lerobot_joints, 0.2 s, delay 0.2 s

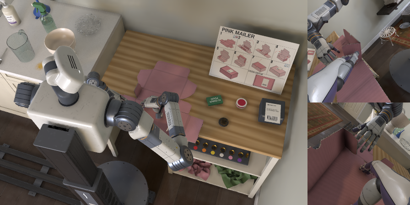R joints -9 39 -12 114 68 -71 -61, 350 -206 815, 2 3 -100, 18 98 3, 96, tips 15 -13 122, 21 106 124, 4 107 125, -13 107 122, -28 104 102. L joints 25 30 -61 112 61 -69 -44, 319 2 827, 0 0 -100, 26 97 0, 28, tips 55 -104 74, 27 -141 100, 4 -153 103, -18 -145 98, -40 -123 85. Torso joints 770. Base. Camera -503 -559 2399, 49 19 -85, 26 -96 -7
{"right_j1.pos": -9.4, "right_j2.pos": 39.1, "right_j3.pos": -11.7, "right_j4.pos": 114.1, "right_j5.pos": 68.4, "right_j6.pos": -71.4, "right_j7.pos": -60.8, "right_grip.pos": 100, "right_thumb_x.pos": 15.0, "right_thumb_y.pos": -13.3, "right_thumb_z.pos": 121.6, "right_index_x.pos": 21.1, "right_index_y.pos": 105.7, "right_index_z.pos": 124.2, "right_middle_x.pos": 3.9, "right_middle_y.pos": 106.6, "right_middle_z.pos": 125.3, "right_ring_x.pos": -12.5, "right_ring_y.pos": 106.7, "right_ring_z.pos": 121.6, "right_little_x.pos": -28.1, "right_little_y.pos": 104.4, "right_little_z.pos": 102.2, "left_j1.pos": 25.5, "left_j2.pos": 29.7, "left_j3.pos": -61.2, "left_j4.pos": 111.7, "left_j5.pos": 61.5, "left_j6.pos": -69.4, "left_j7.pos": -44.4, "left_grip.pos": 29, "left_thumb_x.pos": 55.4, "left_thumb_y.pos": -104.0, "left_thumb_z.pos": 74.4, "left_index_x.pos": 26.7, "left_index_y.pos": -141.1, "left_index_z.pos": 100.1, "left_middle_x.pos": 4.1, "left_middle_y.pos": -152.7, "left_middle_z.pos": 102.7, "left_ring_x.pos": -18.2, "left_ring_y.pos": -145.0, "left_ring_z.pos": 97.6, "left_little_x.pos": -40.0, "left_little_y.pos": -122.7, "left_little_z.pos": 84.9, "t1.pos": 770.5, "forward.pos": 0.0, "left.pos": 0.0, "turn_left.pos": 0.0}

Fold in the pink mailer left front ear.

{"right_j1.pos": -9.2, "right_j2.pos": 38.8, "right_j3.pos": -12.6, "right_j4.pos": 112.6, "right_j5.pos": 67.5, "right_j6.pos": -71.5, "right_j7.pos": -61.2, "right_grip.pos": 93, "right_thumb_x.pos": 15.4, "right_thumb_y.pos": -7.6, "right_thumb_z.pos": 123.0, "right_index_x.pos": 21.1, "right_index_y.pos": 105.6, "right_index_z.pos": 124.3, "right_middle_x.pos": 5.4, "right_middle_y.pos": 91.1, "right_middle_z.pos": 127.6, "right_ring_x.pos": -12.6, "right_ring_y.pos": 106.7, "right_ring_z.pos": 121.6, "right_little_x.pos": -28.1, "right_little_y.pos": 104.3, "right_little_z.pos": 102.2, "left_j1.pos": 29.8, "left_j2.pos": 22.3, "left_j3.pos": -65.8, "left_j4.pos": 103.0, "left_j5.pos": 65.7, "left_j6.pos": -72.5, "left_j7.pos": -55.2, "left_grip.pos": 30, "left_thumb_x.pos": 55.4, "left_thumb_y.pos": -104.0, "left_thumb_z.pos": 74.5, "left_index_x.pos": 27.0, "left_index_y.pos": -143.9, "left_index_z.pos": 96.4, "left_middle_x.pos": 3.8, "left_middle_y.pos": -154.0, "left_middle_z.pos": 101.3, "left_ring_x.pos": -18.1, "left_ring_y.pos": -145.1, "left_ring_z.pos": 97.2, "left_little_x.pos": -40.1, "left_little_y.pos": -122.7, "left_little_z.pos": 84.9, "t1.pos": 769.6, "forward.pos": 0.0, "left.pos": 0.0, "turn_left.pos": 0.0}
